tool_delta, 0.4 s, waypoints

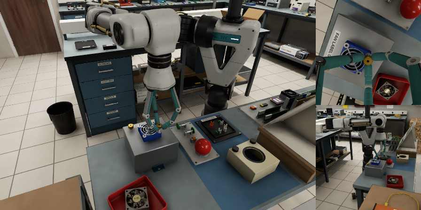R 4 395 466, 0 100 0, 32 0 -95, 13, tips 0 -14 199, 12 6 199, -10 6 199. Camera 531, 0 56 83, 100 0 0

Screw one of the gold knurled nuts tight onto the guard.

R501500504500500500487t500505498i492496497m507496497
